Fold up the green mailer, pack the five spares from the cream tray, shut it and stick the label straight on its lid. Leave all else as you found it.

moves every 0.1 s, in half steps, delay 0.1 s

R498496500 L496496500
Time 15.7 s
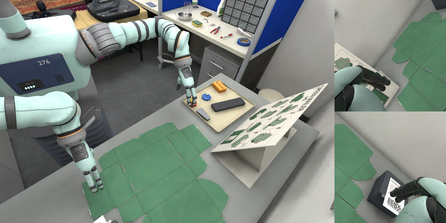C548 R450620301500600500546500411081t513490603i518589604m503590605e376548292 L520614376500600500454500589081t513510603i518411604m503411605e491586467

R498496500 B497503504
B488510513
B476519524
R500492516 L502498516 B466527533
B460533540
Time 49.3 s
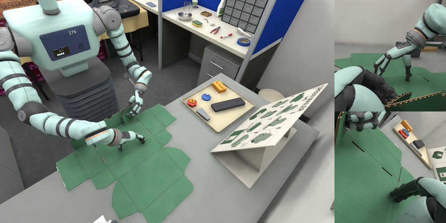C548 R465659345503600500588498547081t513492603i518589604m503590605e378623357 L458650383437557447442511581023t512480604i518444604m504445605e448659487

Lt501520500i499472499m499483501
Lt500517500i500481500m499480500
Lt500515501i500487501m499480500
Lt500513499i500492500m500481499
Li500495499
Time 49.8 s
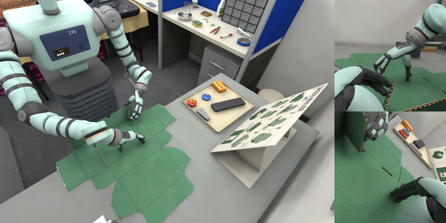C548 R465659345502600500588498547081t513492603i518589604m503590605e378623357 L458650383437557447442511581080t513507604i518412605m503416605e448659487

Lm500494500
hold
Li500497499
Li500496499
hold
Li500499500
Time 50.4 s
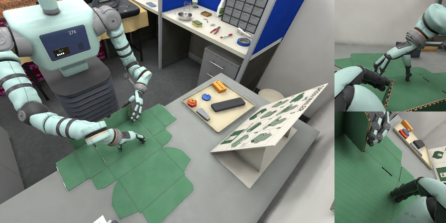C548 R465659345502600500588498547081t513492603i518589604m503590605e378623357 L458650383437557447442511581081t513511603i518410604m503410605e448659487

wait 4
Rm502498501
hold
hold
L500498500
hold
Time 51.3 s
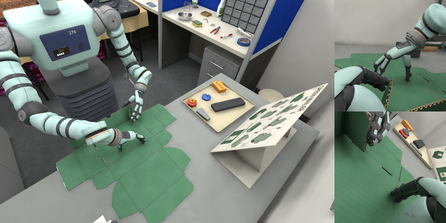C548 R465659345502600500588498547081t513492603i518589604m504590605e378623357 L458649383437557447442511581081t513511603i518411604m503410605e448659487

Li500499500
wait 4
Rm501498502
hold
L500490500504502498500
L500468500513504493500
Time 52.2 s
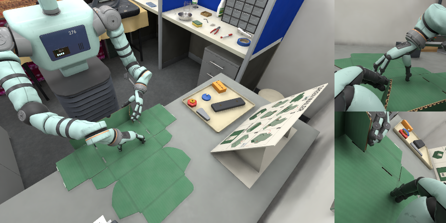C548 R465659345503600500588498547081t513492603i518589604m503590605e378623357 L458649383437557447442511581081t513511603i518410604m503410605e449659487

L498448498523506486500
L497436494528512479500
Rt500503500 L499440488527520473500e592444438
L500466480517532466500e569450443
L497488472506544461500e547458449
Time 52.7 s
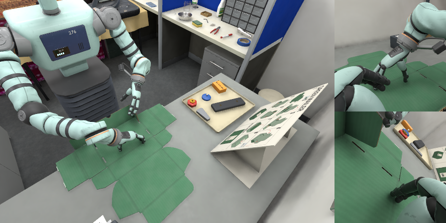C548 R465659345503600500588498547081t513492603i518589604m504590605e378623357 L457636381446578469454504589081t513511603i518411604m503410605e470647473

L495496468502548462500e535462450
L495496468502548462500e529460451
L495498470502548460500e523460449
L495498470502548460500e517462448
L495498470502548462500e511462447
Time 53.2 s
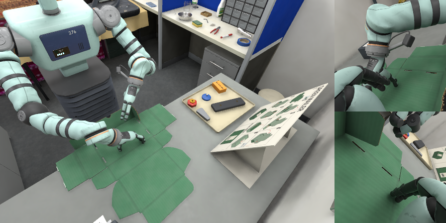C548 R465659345503600500588497547081t513493603i518589604m504590605e377623357 L457637374471595492502509600081t513511603i518411604m503410605e477636460

L495504470502546464500
L493520475503540468500
Rt499502501 L496540482501532474500
Rm501497501 L499566492501516486500
L500578498500504496500
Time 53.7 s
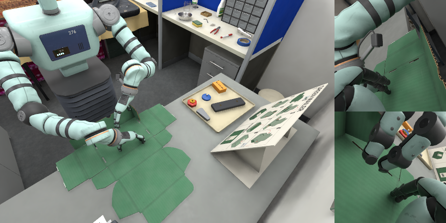C548 R465659345503600500588497547081t513492603i518589604m504590605e378623357 L456644367499600500540500592081t513511603i518411604m503410605e476634452

L500566500e471536515
L500548500
L500536500
L500526502
Rt499503500 L500512502
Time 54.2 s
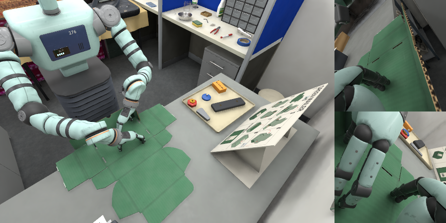C548 R465659345502600500588498547081t513492603i518589604m503590605e378623357 L456659367500600499541501591081t513511603i518411604m503410605e471640456

hold
Rm502498501
Lm501502501
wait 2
Lt499499500
Rm502497502 Lm501502501
Rt500505502i500499500m502496501
R498500500t500512503i500494501m501492501
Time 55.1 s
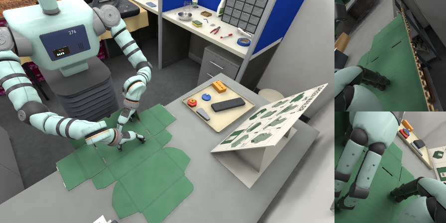C548 R465659345502600500588498547081t513492603i518589604m503590605e378623357 L456659367500600498540502591081t513511603i518411604m503409605e471640456

R498478500t500511502i500489501m500487501
R489460491506510503500t500507501i500486501 Lm501503502
R478454480514526501500t500502500i500494500m500490500 Lt499498500
R465458469524540500500t500502500i500496500m500496500
R456462458532552499500i500497500m500496500
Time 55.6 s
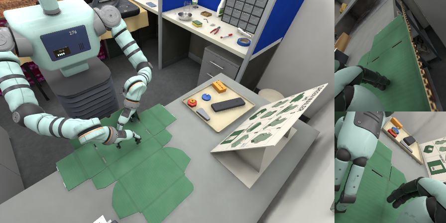C548 R461650341502599510595495530060t513503605i518575605m504575606e372622353 L456659367500600498540502591081t512510603i518411604m504410605e471641456

R453468452536558500500 Lt500499500m500503501
R451468453536558500500t500502500 Lt501498500
R451468455536558498500t500507500i500495500m500497499
R451468457534558499500t500498500i500501500m500500499 Lt501497501
R453472454536558500500t500499500i500499500m500499500e451510493 L498508502502500496500t501497501m499503502
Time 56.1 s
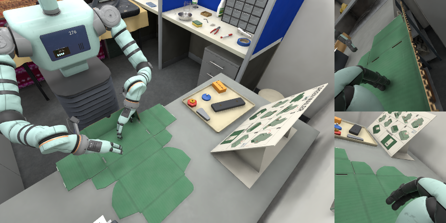C548 R448641329517591538596494471051t513507605i518570606m504572605e355625347 L456659367500600498541502591081t513508603i518411604m504410605e471640456

R455478452538558498500t500499499i500502499m500501500 L498508502499500494500t501496501
R459488452538556496500 L498508504497500492500
R463496451538556494500i500501500 L498508504495500492500t501497501
R465502451539556492500 L500508502493500493500t501498500m500503500
R465504451539554492500 L500508504491498493500t502498500
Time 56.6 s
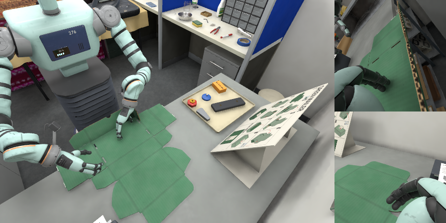C548 R438638316547571552566511426053t513507604i518572605m503572605e342629347 L456659367506600493541504591081t512509603i518411604m503411606e470642458

R467504453540554494500 L501508506491498493500
R469504455540554494500 L500506504491500493500m500502500
R480508458544552496500e495508507 L500506504489500493500m500502500
R494514462548548501500 L498506504489500495500
R509520469553540505500 L500506504491500495500
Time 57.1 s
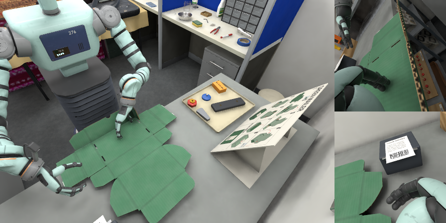C548 R432639303575548547525544414053t513506604i518572605m503572605e338631348 L456659367514598485541508591081t512508602i518411604m503411605e468644461

R521526474557534506500 L500506504491500495500
R528528477561530508500 L500506502492500497500
R530526479561528508500 Lt502498500
R528526481559528508500 L502506502498500500500
R528526481557526508500 Lt502497501
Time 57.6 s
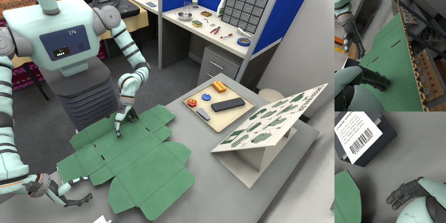C548 R439647296586525545500587451053t513506604i518572605m503572605e353623345 L456659367517597480542511590081t513509602i518411604m503411605e468646463

R522522484547522507500 Lm501501501
R517516488533518507500
R510506495519510504500 Lt502497501
R504504502506504503500
Rm499503500 Lm500501500
